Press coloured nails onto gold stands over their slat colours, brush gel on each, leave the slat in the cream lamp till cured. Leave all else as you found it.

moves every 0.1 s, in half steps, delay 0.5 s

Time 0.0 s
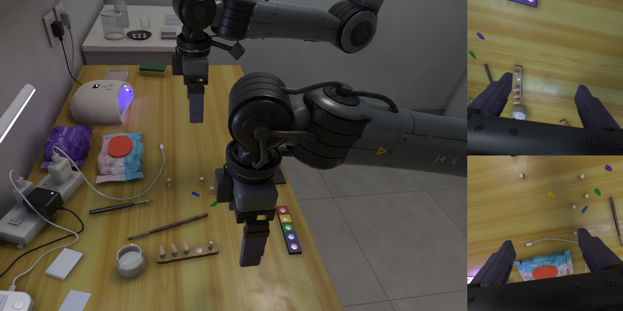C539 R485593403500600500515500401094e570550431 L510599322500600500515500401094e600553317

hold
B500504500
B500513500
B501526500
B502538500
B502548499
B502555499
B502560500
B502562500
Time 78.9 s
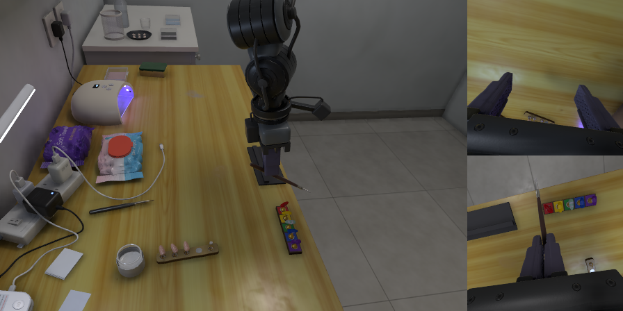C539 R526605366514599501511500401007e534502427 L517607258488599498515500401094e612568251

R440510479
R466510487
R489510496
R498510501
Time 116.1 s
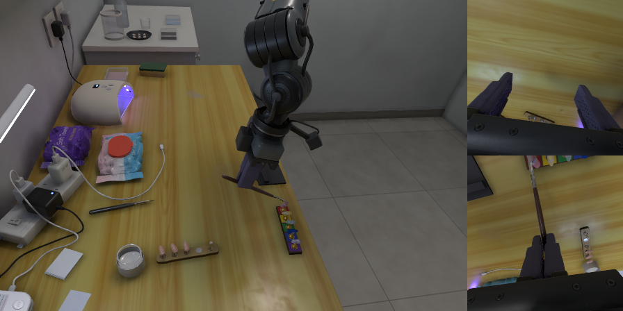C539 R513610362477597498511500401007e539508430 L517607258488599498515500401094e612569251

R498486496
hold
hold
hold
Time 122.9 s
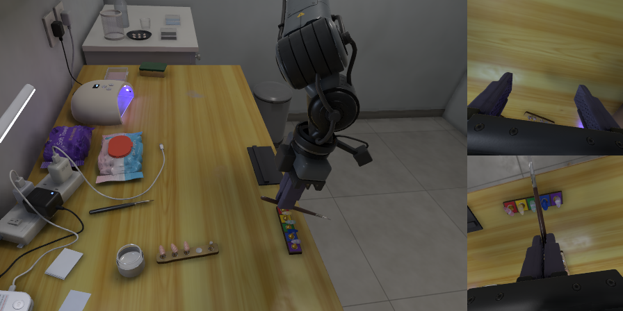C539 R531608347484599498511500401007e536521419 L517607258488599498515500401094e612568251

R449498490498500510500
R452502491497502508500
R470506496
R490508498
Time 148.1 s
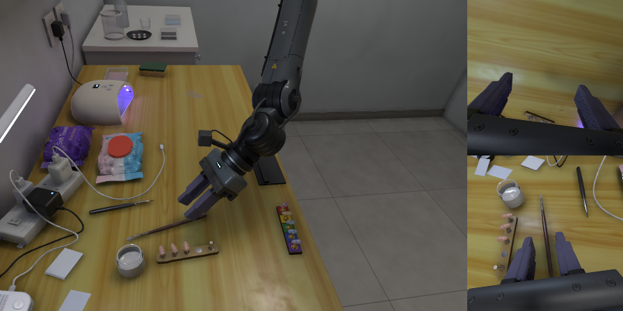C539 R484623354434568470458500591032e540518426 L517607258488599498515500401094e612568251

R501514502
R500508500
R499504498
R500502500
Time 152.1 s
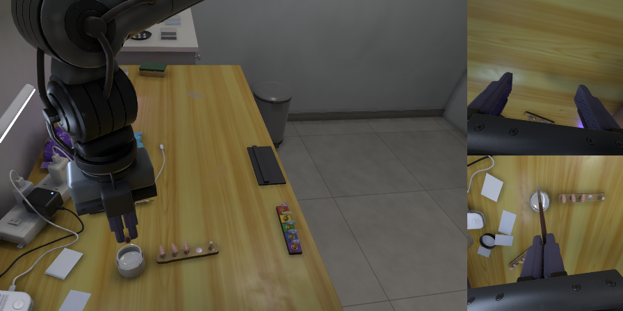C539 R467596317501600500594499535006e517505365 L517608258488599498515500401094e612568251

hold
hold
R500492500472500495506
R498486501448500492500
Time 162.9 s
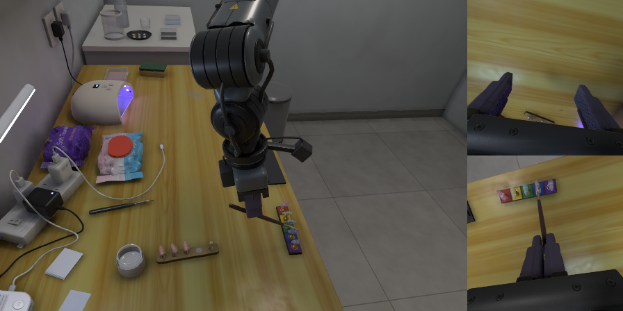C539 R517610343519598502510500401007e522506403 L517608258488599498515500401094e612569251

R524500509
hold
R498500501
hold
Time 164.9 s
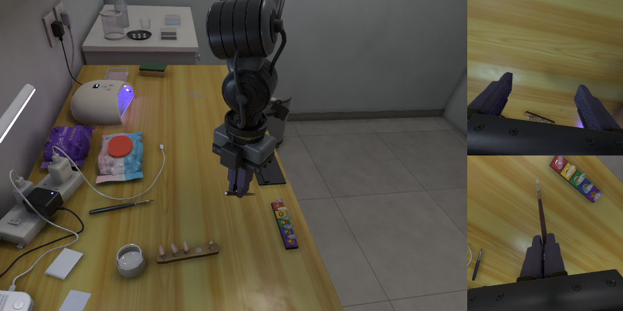C539 R509605351500600500585500448007e524498412 L517607258488599498515500401094e612568251

R464502507500438500500e490484483
R465506505500438500500e491486480
R468512501501438502500
R470518502501438502500e496510486
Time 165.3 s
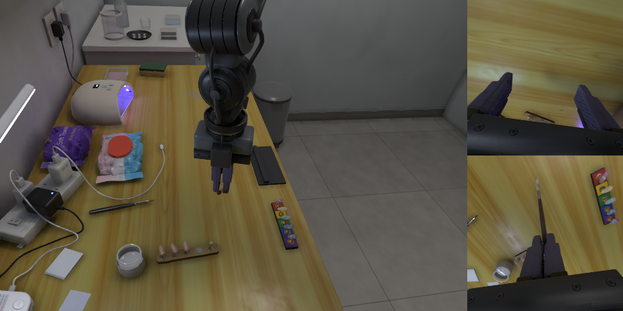C539 R501605353500600500600500494007e522494410 L517607258488599498515500401094e612568251

R475522502500438500500e496516486
R478522501500438500500e495518485
R481524497500438500500e498520486
R486528498501438502500e496518482
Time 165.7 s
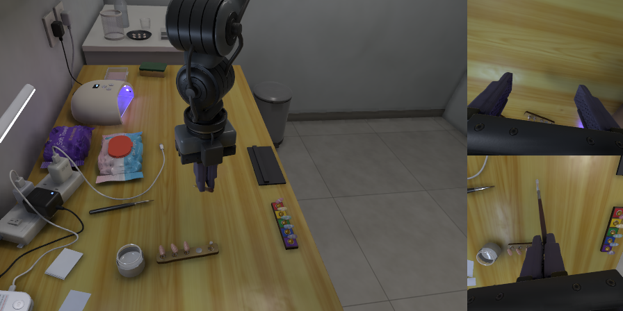C539 R493606354500600500591500541007e520491406 L517607258488599498515500401094e612568251

R488528497502438510500e500518491
R489528496505436522500e505522506
R490528498507438536500e513524525
R490526498504438549500e522526545
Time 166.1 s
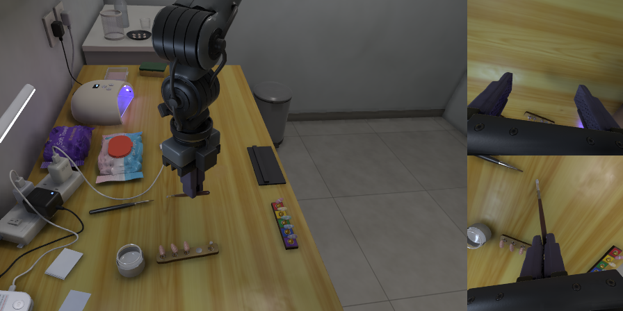C539 R487611354500600501561500579007e519494402 L517608258488599498515500401094e612569251

R491524495497440552500e537534569
R494522496492444552500e548542579
R495520498489452549500e556546576
R496522500484460549500e559556564
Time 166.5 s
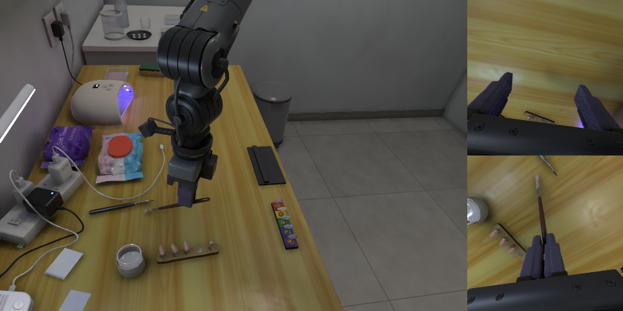C539 R484618354488599502517501599007e519499401 L517608258488599498515500401094e612569251

R495522502486474537500e548554540
R498522505493490518500e528540514
R498522501
R498518496
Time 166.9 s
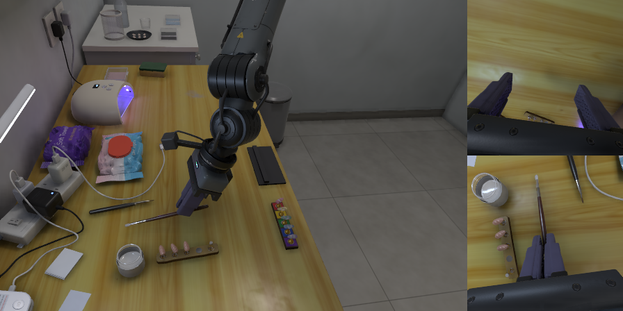C539 R483623353454588487473500596007e526506413 L517607258488599498515500401094e612568251

R500514500
R501508502
hold
hold
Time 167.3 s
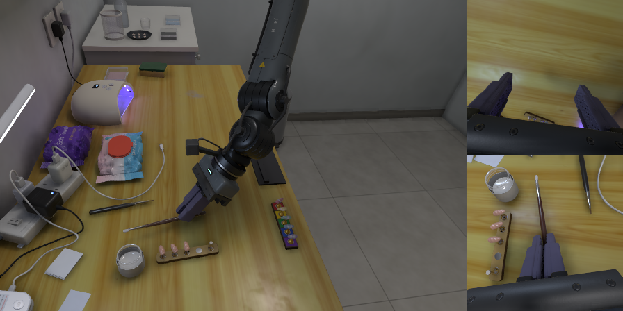C539 R482628353440575473458499591007e536516422 L517608258488599498515500401094e612569251

R500502500500500500523
hold
hold
hold
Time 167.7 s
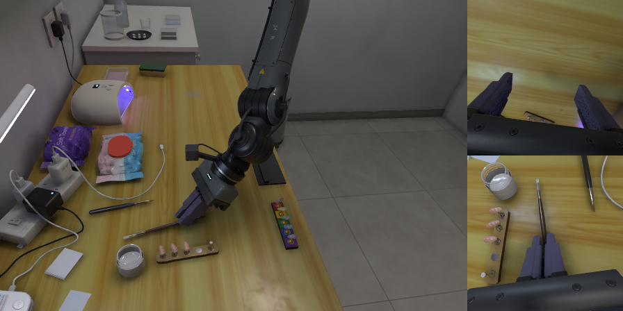C539 R482631353440575473458500591007e536519420 L517607258488599498515500401094e612568251

hold
hold
hold
R502486499
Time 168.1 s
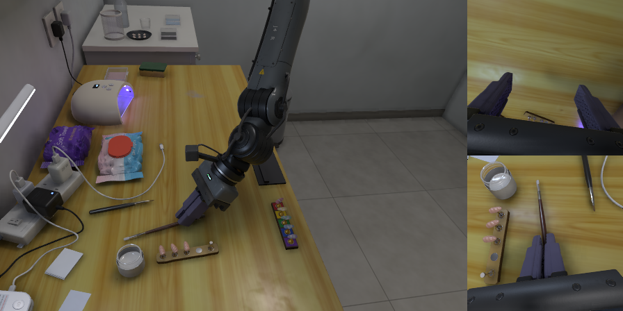C539 R482631353440575473458500591007e536519420 L517608258488599498515500401094e612568251

R503466501
R511462506503508488500
R527470507511520466500e485460505
R538476507515530456500e474466485
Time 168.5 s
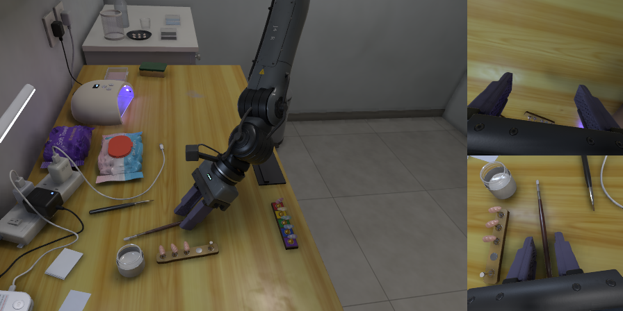C539 R482631353440575473458500591030e536519420 L517608258488599498515500401094e612568251

R543482507514538452500e471482469
R547492512511544447500
R548494514508548444500
R550494513503550448500
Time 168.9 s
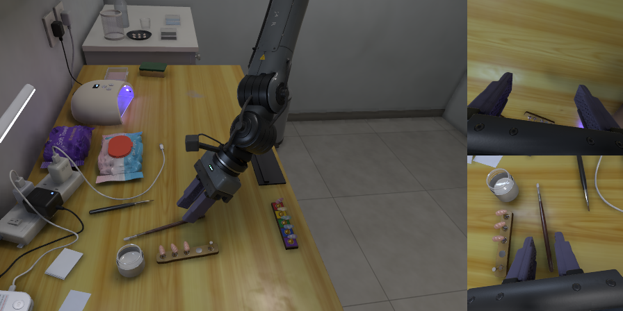C539 R483626354442578475461500592030e536515423 L517608258488599498515500401094e612568251

R550494513500550461500
R549498511499548474500
R547500512499548487500
R547500512496548491500
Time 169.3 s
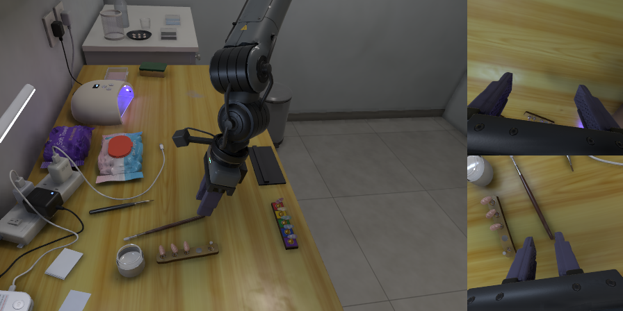C539 R494622356475597496491501600030e531510418 L517608258488599498515500401094e612568251

R545500513492548482500
R544498511484546474500
R542496512478546470500
R543496514475546469500
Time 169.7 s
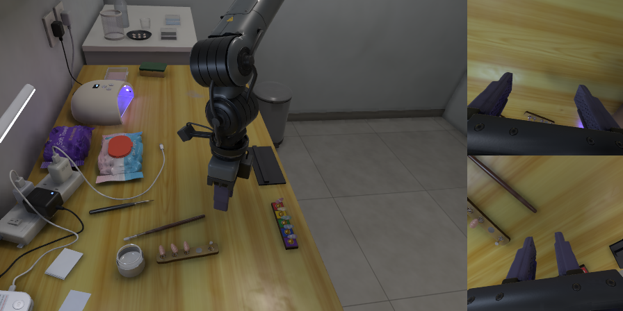C539 R504621358499600500529500596030e530512415 L517607258488599498515500401094e612568251

R541496514473548473500
R541496514468548477500e557494560
R541496514467546480500
R542496516466546482500
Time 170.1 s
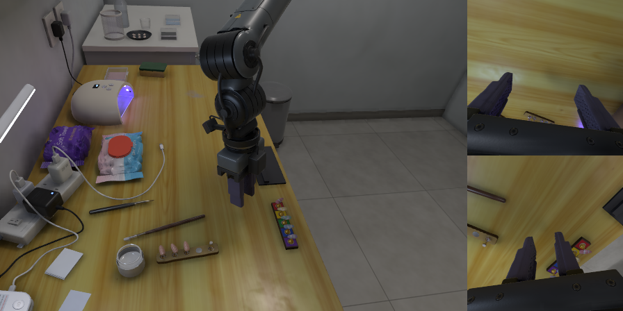C539 R514620361513599489562501579030e535514423 L517607258488599498515500401094e612568251

R542500516463548486500
R542504516463544490500
R541508519469536494500
R533510516479526496500
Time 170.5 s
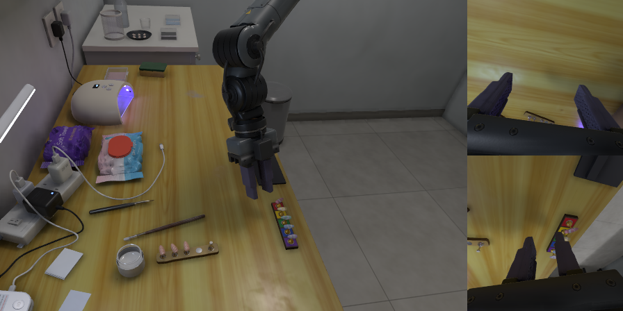C539 R524619364523590462586500551030e546514435 L517607258488599498515500401094e612568251

R517506508488514499500
hold
hold
hold
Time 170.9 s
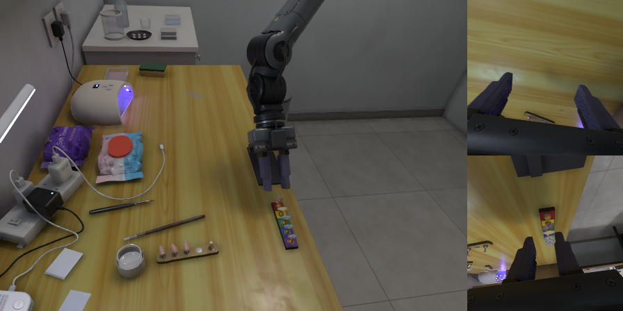C539 R533620368513574434598500519030e562512446 L517608259488599498515500401094e612568251

R497492503501498502514
R491486509501494502500
R485498511500494500500
R485512511499496498500
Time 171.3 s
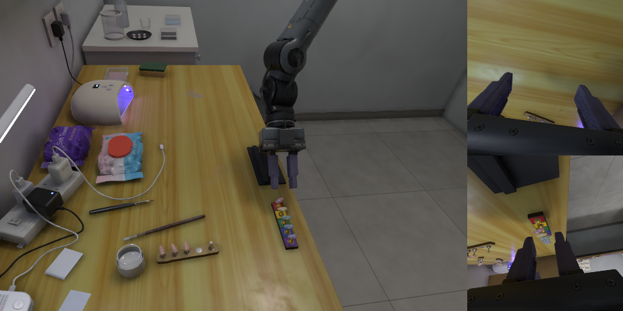C539 R536621370508568427599500510030e568511449 L517607258488599498515500401094e612568251

R492512506
R497504503500498500500
hold
R500500500
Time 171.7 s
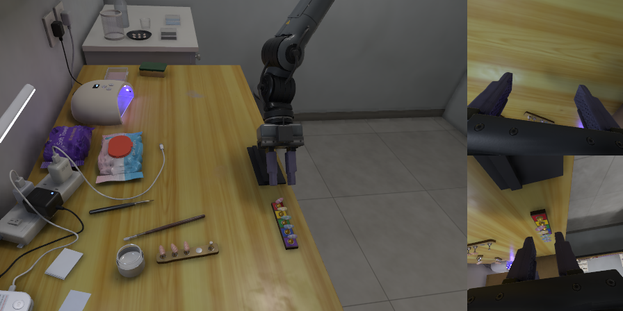C539 R535619371509569428599500513030e568510450 L517608258488599498515500401094e612568251

hold
hold
hold
R502514495
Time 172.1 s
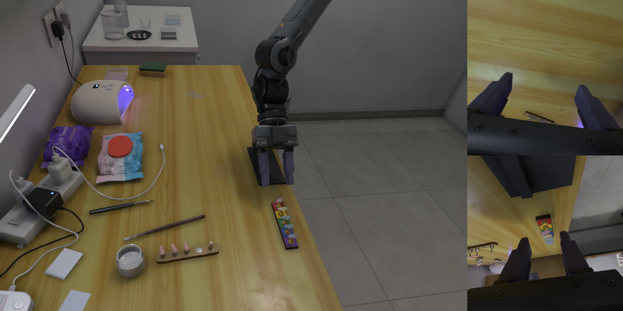C539 R533621372511568428599500515044e566512448 L517608258488599498515500401094e612568251

R504530489
R505534482
R504530479
R503526481
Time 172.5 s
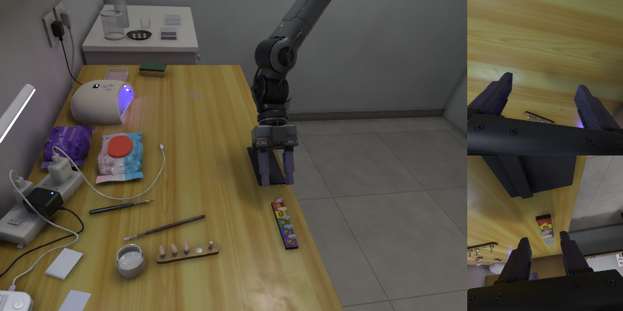C539 R533621372511568428599500515044e566512448 L517608258488599498515500401094e612568251

R503520483
R501512488
R501508493
hold
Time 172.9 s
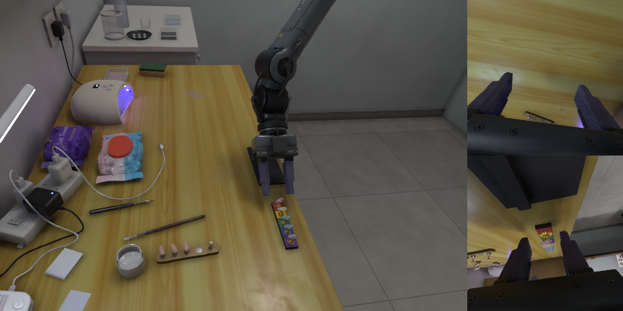C539 R534627369511568428599500515044e565516446 L517607258488599498515500401094e612568251

hold
hold
R500500500500500500474
hold
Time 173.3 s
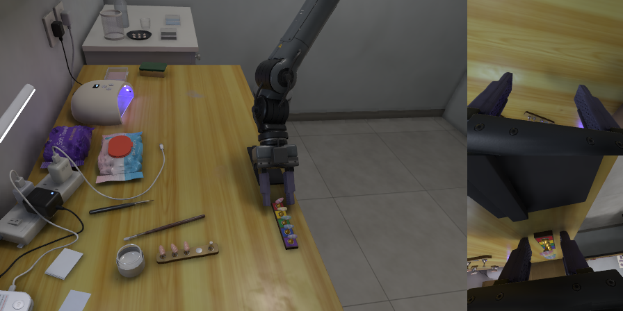C539 R535630366511568428599500515044e563520443 L517607258488599498515500401094e612568251

hold
hold
hold
hold
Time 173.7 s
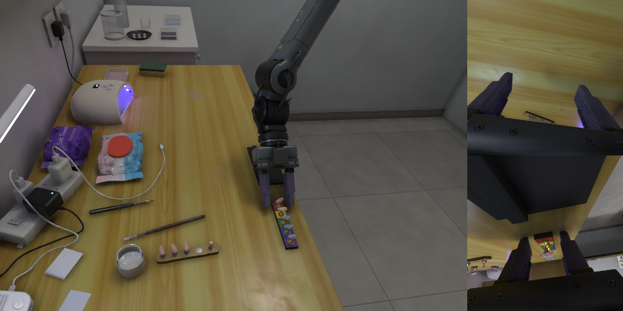C539 R535631366511568428599500515044e563520443 L517608258488599498515500401094e612568251

R500492500
R500480500
R498464501500500500490
R498450501
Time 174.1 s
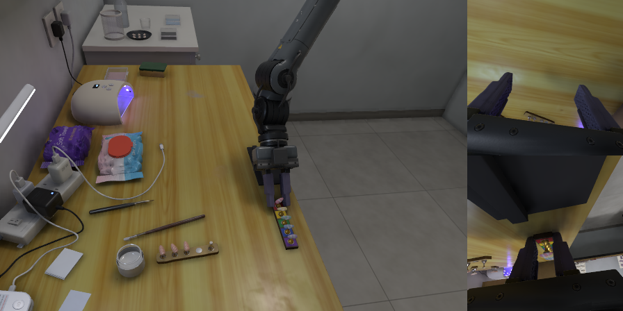C539 R535631366511568428599500515025e563520443 L517608258488599498515500401094e612568251

R495442502500506500500
R486442504500520500500
R474454510498534501500
R455472516498544501500
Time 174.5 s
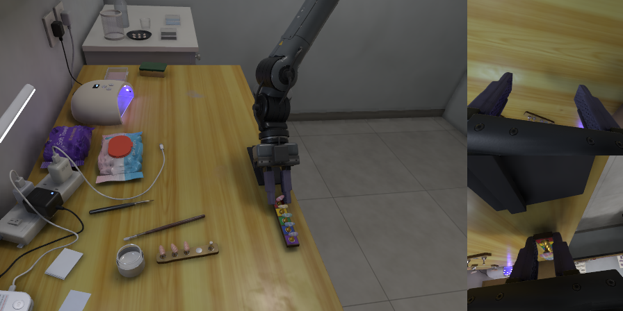C539 R535628366511568428599500515025e564519444 L517607258488599498515500401094e612568251

R444488521498548501500
R440496522498548501500
R440498522500548500500e506494504
R441500524500548500500
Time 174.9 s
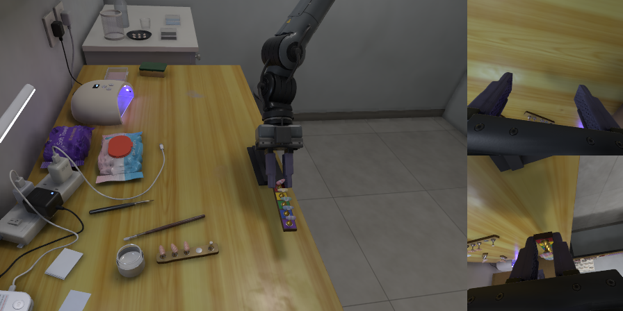C539 R532616366503569427600500504024e568511450 L517607258488599498515500401094e612568251

R441500524500548500500
R443500523500550500500
R443500523501548502500
R441500524501548502500
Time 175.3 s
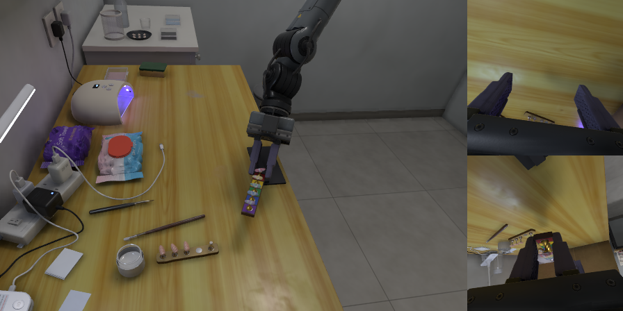C539 R522613370480568429596500473024e573507453 L517607258488599498515500401094e612568251

R443500523500548500500
R443500523500548500500
R443500525500548500500
R443500525500548500500
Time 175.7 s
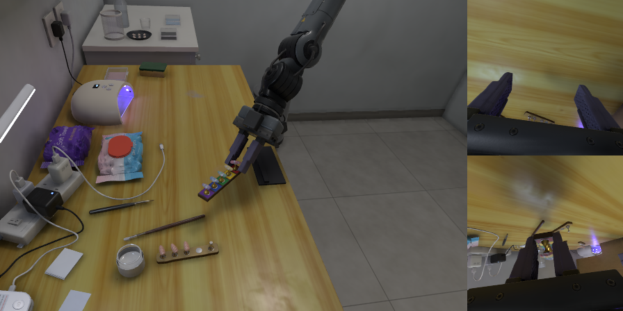C539 R507613376453568444576500435024e573508453 L517608258488599498515500401094e612568251

R443500525501548502500e478528479
R443498523501548502500
R443498523500544500500
R447500524502536499500
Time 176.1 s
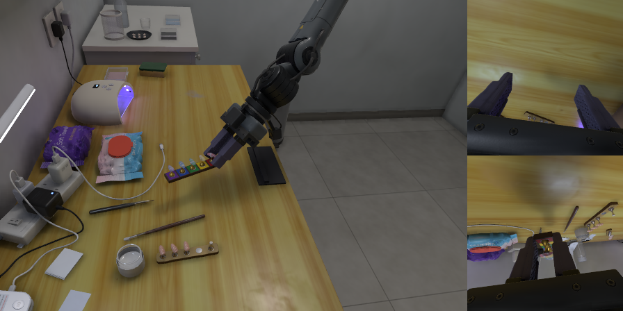C539 R495613381438568462552500414024e572512451 L517608258488599498515500401094e612568251

R460500518502524499500
R482498508500510500500
hold
hold
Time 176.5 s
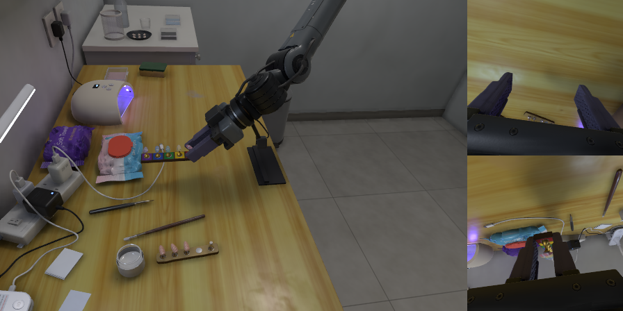C539 R481613387427568490513500401024e568518446 L517608258488599498515500401094e612568251

hold
B500497500
B500489500
B500477500
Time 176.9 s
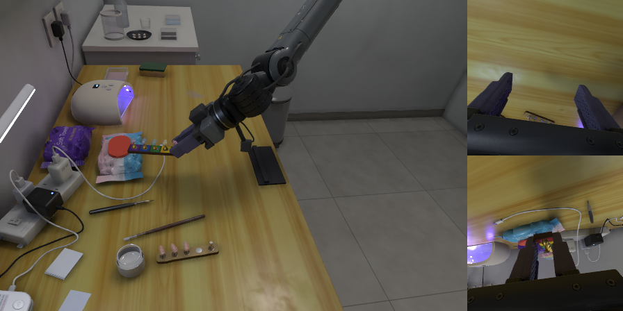C539 R474613390427568502498500400024e565523443 L516607258488599498515500401094e612568251

B500466500
B500456500
B500448500
B500442500
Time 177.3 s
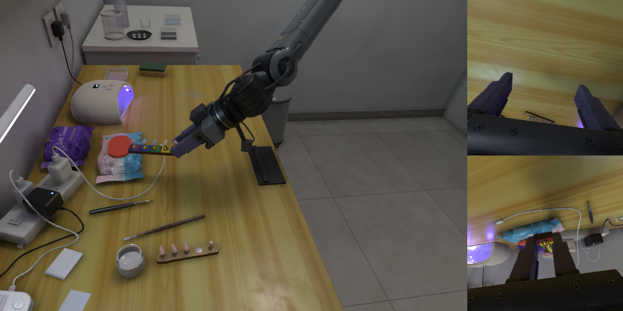C539 R474613391427568501498500400024e565522443 L517607259488599498515500401094e612568251

B500438500
B501437500
B501438500
B500441500
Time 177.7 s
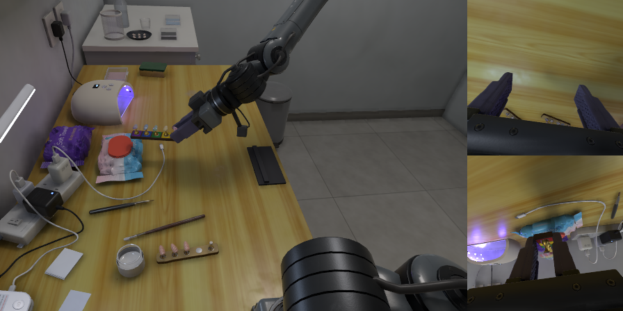C539 R472613407427568501498500400024e563522457 L514607275488599498515500401094e610568265

B500447500
B500454500
B500462500
B500472500
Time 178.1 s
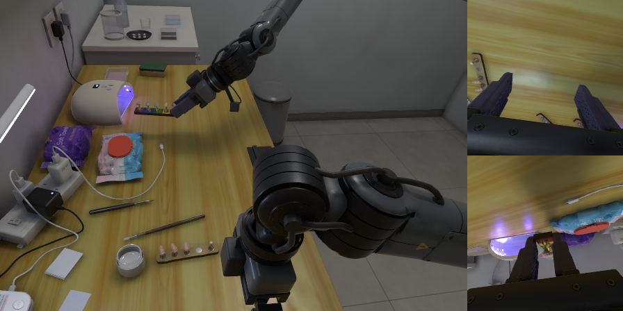C539 R467613435427568501498500400024e559522484 L510608303488599498515500401094e606568292

B500484500
hold
hold
hold
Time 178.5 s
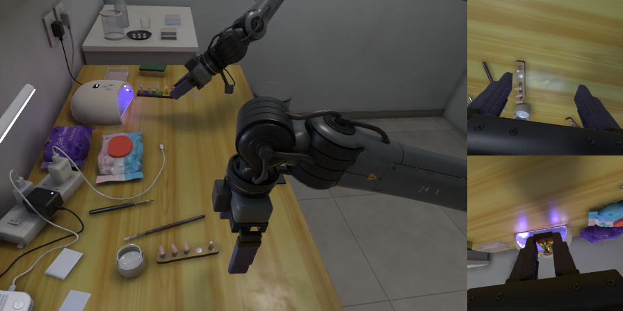C539 R464613458427568501498500400024e555522508 L506608326488599498515500401094e602568316

hold
hold
hold
hold
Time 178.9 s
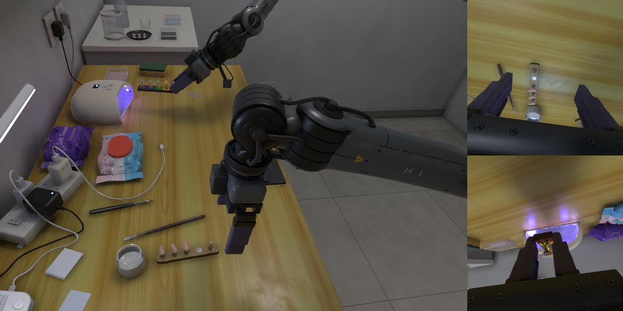C539 R463613464427568501498500400024e554522516 L505608332488599498515500401094e601568324

R488518497500502500500
R473538493500504500500
R464550488500504500500
R458554490500504500500
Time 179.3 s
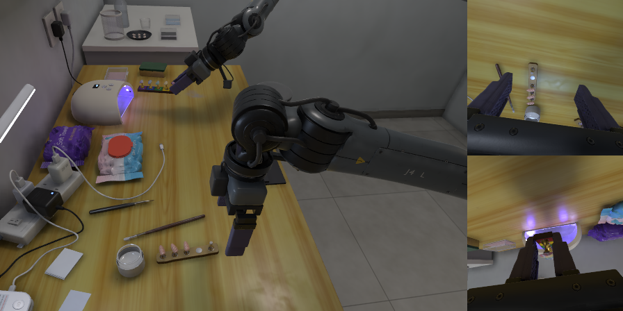C539 R463613464427568501498500400024e554522516 L505608332488599498515500401094e601568324

R446544496
R431526502
R419512505e460514454
R415506505e454510450
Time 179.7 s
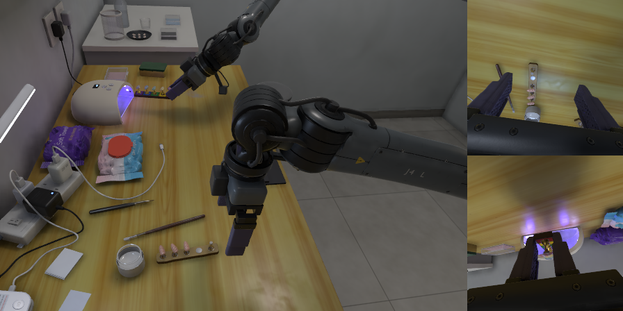C539 R459619462427568503496500400024e552526513 L505608332488599498515500401094e601568324

R415502505e454510446
R423502504e457508443
R438504504e463506446
R453504503e471504454
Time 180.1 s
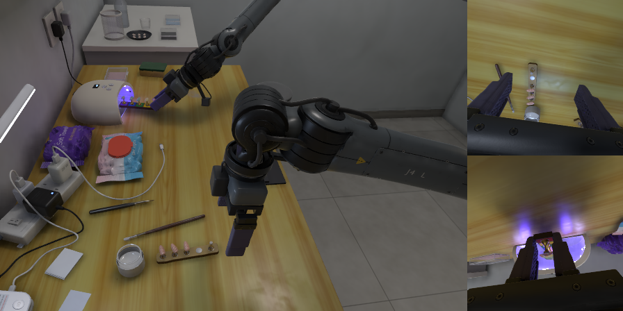C539 R448627462427568504495500400024e546534502 L506608331488599498515500401094e601568324

R467504504e477504464
R475504502e483502471
R485504500
R494504501
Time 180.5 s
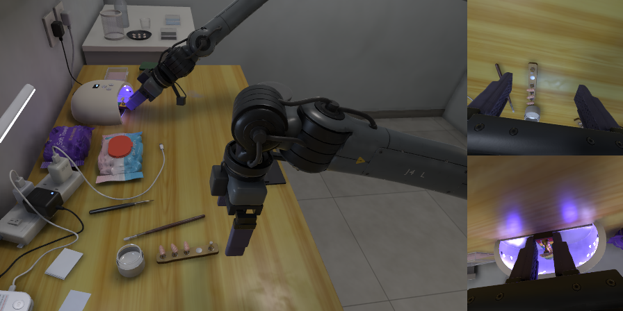C539 R427628463427568503495500400024e536536490 L505607331488599498515500401094e601568324

R498504501
hold
hold
hold
